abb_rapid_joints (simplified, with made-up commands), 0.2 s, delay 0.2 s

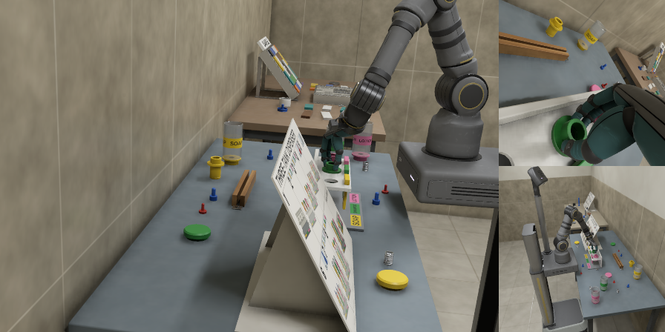R joints -11 19 26 127 -54 60 140, 371 95 118, -1 -1 -100, 42 -91 0, 23, tips 13 20 104, 20 55 105, 5 55 105. Torso joints 578. Base. Camera 528 1551 539, 3 -96 -29, -100 -5 6
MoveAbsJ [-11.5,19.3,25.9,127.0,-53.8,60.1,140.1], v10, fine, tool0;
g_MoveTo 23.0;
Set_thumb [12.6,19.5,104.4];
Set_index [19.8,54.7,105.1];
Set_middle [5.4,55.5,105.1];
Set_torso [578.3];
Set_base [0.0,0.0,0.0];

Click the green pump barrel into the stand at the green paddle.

MoveAbsJ [-11.5,18.6,26.0,126.9,-53.1,60.7,139.2], v20, fine, tool0;
g_MoveTo 8.2;
Set_thumb [13.7,36.7,100.6];
Set_index [19.0,47.0,103.3];
Set_middle [4.6,46.9,102.5];
